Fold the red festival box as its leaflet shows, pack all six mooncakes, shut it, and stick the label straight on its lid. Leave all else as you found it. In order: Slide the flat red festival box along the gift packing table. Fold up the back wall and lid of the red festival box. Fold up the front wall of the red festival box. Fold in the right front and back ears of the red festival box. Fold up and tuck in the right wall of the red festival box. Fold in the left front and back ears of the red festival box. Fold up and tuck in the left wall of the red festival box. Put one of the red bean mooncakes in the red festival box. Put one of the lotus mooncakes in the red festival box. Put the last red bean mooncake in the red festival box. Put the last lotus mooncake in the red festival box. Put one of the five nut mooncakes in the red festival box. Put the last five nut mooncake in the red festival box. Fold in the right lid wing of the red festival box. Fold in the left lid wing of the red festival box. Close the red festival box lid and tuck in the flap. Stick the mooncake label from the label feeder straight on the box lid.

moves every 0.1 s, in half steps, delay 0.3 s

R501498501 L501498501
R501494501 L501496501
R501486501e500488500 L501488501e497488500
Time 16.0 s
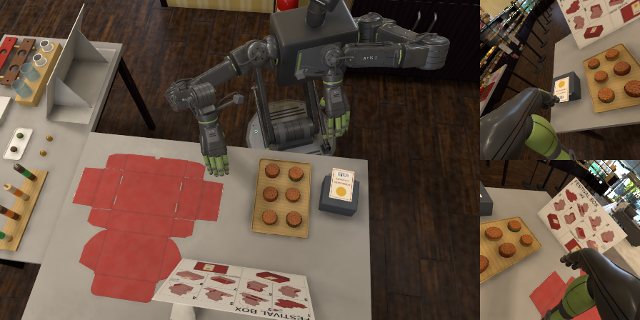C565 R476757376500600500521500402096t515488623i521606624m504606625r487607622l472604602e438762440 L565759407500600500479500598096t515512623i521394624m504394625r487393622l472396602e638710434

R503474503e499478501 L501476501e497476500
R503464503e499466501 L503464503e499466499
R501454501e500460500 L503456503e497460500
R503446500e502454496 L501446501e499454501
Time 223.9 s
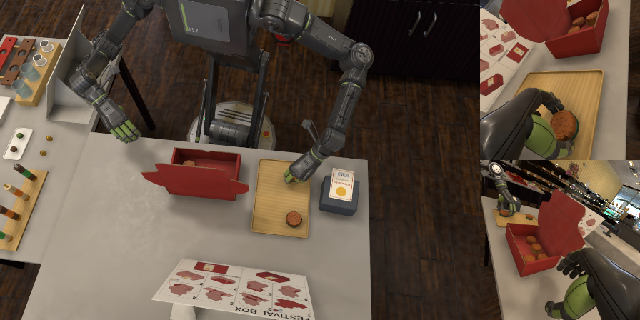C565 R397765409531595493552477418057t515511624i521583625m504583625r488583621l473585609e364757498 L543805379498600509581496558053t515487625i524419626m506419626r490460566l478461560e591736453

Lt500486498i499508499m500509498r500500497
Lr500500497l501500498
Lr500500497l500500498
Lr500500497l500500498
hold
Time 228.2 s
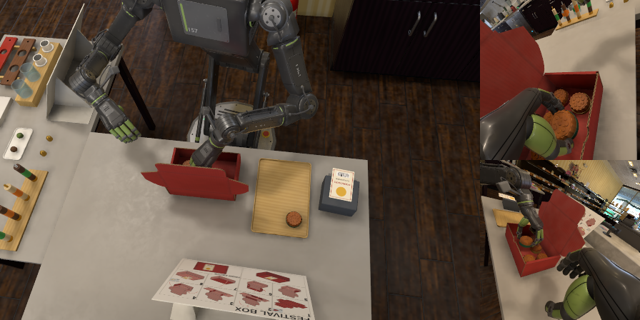C565 R397765409531595493552477418057t515511624i521583625m504583625r488583621l473585609e364757499 L459794387498600510581496558049t515484624i524420625m506420625r490458556l478458551e547761426

Lt500501500i500499500m500499500r500501500
L501498502t500501500i500499500m500499500r500501500
Li500499500m500499500
Lt500502500i500498500m500498500
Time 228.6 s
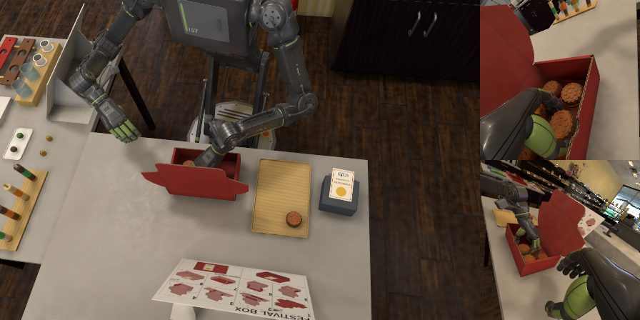C565 R397765409531595493552477418057t515511624i521583625m504583625r488583621l473585609e364757499 L459804387498599510581496558050t515485624i524419625m506419625r490457556l478458551e547763429

Lt500504500i500496500m500496500
hold
Lt500504500i500499500m500499500r500500503l500501503
Lt500502500r500501503
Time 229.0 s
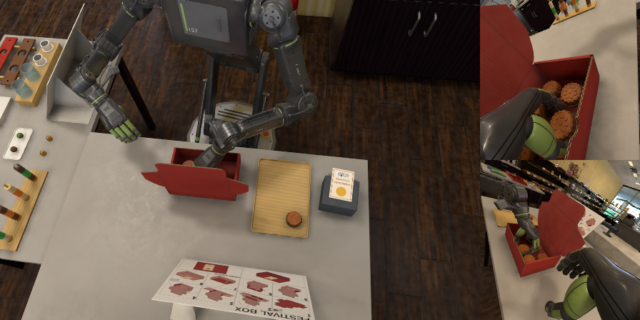C565 R397765409531595493552477418057t515511624i521583625m504583625r488583621l473585609e364757499 L459805387498600510581496558054t515487624i524418625m506417625r490458556l478458551e547763430

Lr500501507l501502506
Ll500501504
Ll500500503
Lr500500502l500500502
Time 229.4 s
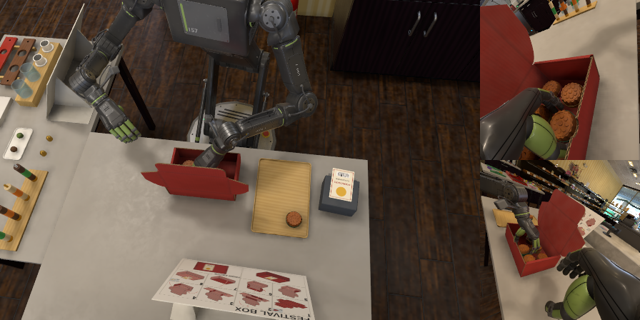C565 R397765409531595493552477418057t515511624i521583625m504583625r488583621l473585609e364757499 L459804387498600510581496558061t515491625i524415625m506415625r490459559l478459553e547763430

Lr500500502
L501492502r500500502
L501462502l501500501
L503430501t500506500i500494500m500494500
L507408500t500507500i500493500m500493500
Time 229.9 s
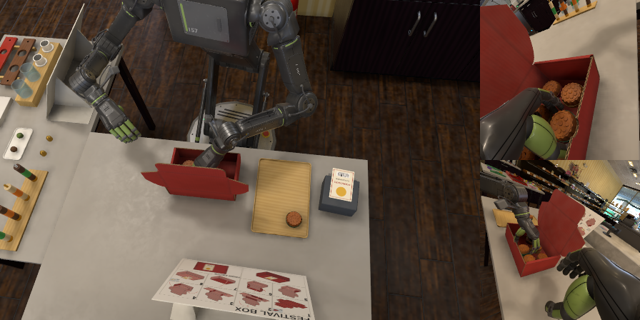C565 R397765409531595493552477418057t515511624i521583625m504583625r488583621l473585609e364757499 L459804387498600510581496558061t515491625i524415625m506415625r490460565l478460558e547763430

L518402499500502500500
L552424490500504500500
L588458483501506502500l500501501
L606482479504506502500
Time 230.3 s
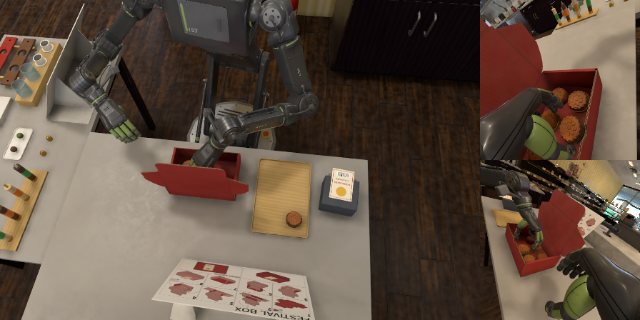C565 R397765409531595493552477418057t515511624i521583625m504583625r488583621l473585609e364757499 L459792387498600509581496558070t515495625i524410625m506410626r490460566l479460559e548760426

L610490475504506502500e584462525
L608496474503506501500e573462527
L607500472502504496500
L603502470504502491500
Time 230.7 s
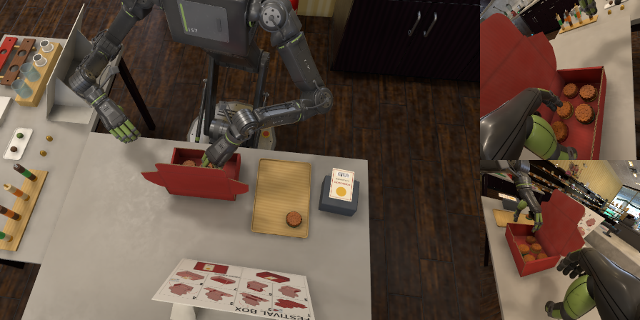C565 R397765409531595493552477418057t515511624i521583625m504583625r488583621l473585609e364757499 L475781384497599510583497555075t515498625i524408625m506408625r490460566l479461560e561753425

L602504464505498488500
L595506453504496486500
L588508441501494486500
L581504429498494489500
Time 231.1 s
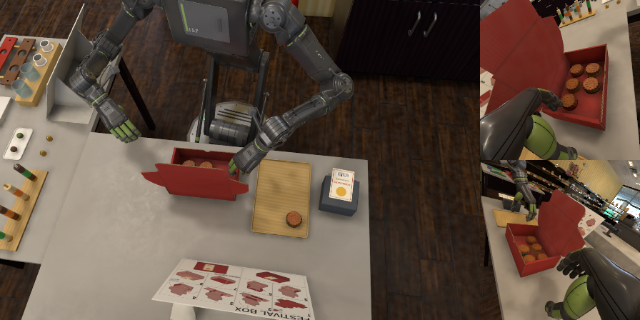C565 R397765409531595493552477418057t515511624i521583625m504583625r488583621l473585609e364757498 L498781377500599512585494553075t515498625i524408625m506408625r490460566l479461560e576744430

L574502420494496494500
L565498413491498501500
L559496410489498504500
L559496410489498504500
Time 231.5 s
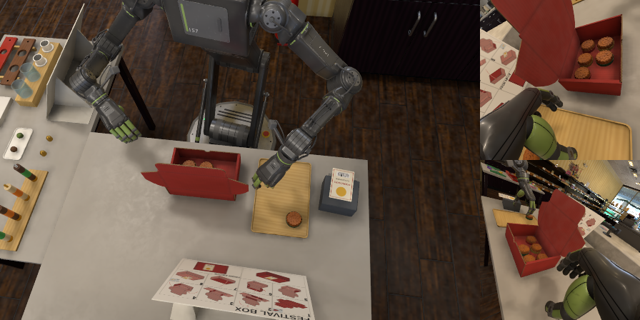C565 R397765409531595493552477418057t515511624i521583625m504583625r488583621l473585609e364757498 L518783365508599514582486556075t515498625i524408625m506408625r490460566l479461560e579738430

L555502412489498504500
L540522435490498503500
L523538461
L510528485496500500500
